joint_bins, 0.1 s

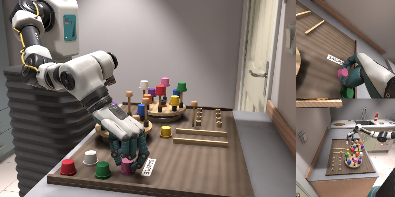R joints 48 35 55 37 -70 -21, 598 -536 35, 0 0 -100, 100 0 0, 25, tips 15 26 125, 24 66 126, 6 67 125, -10 40 66, -22 39 60. Torso joints 365. Base. Camera 866 -1086 350, -36 90 -26, 93 37 0

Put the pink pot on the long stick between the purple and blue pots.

128 128 128 128 128 128 62 128 130 128 128 127 128 128 128 128 128 128 128 128 128 128 128 128 128 128
